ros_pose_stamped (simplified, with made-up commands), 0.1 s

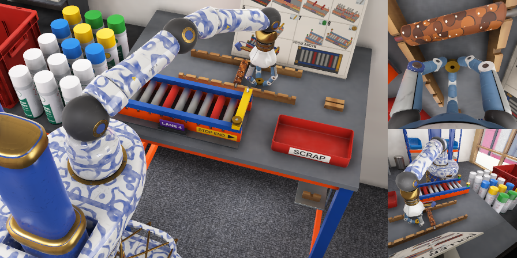R 629 -301 15, -1 1 -100, 79 -61 -1, 25, tips 0 -20 145, 17 10 145, -18 10 146. Base. Camera -529 -518 1077, 61 25 -75, 36 -93 -1
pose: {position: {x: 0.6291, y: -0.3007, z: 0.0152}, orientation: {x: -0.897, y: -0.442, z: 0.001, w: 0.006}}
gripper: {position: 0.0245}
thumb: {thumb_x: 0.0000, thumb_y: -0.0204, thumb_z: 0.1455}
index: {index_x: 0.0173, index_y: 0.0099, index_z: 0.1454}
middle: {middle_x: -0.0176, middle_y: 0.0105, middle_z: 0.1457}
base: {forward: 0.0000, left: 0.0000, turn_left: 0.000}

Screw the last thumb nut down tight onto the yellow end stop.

pose: {position: {x: 0.6282, y: -0.3005, z: 0.0269}, orientation: {x: -0.897, y: -0.442, z: 0.001, w: 0.006}}
gripper: {position: 0.0100}
thumb: {thumb_x: 0.0000, thumb_y: -0.0151, thumb_z: 0.1435}
index: {index_x: 0.0111, index_y: 0.0065, index_z: 0.1426}
middle: {middle_x: -0.0115, middle_y: 0.0062, middle_z: 0.1427}
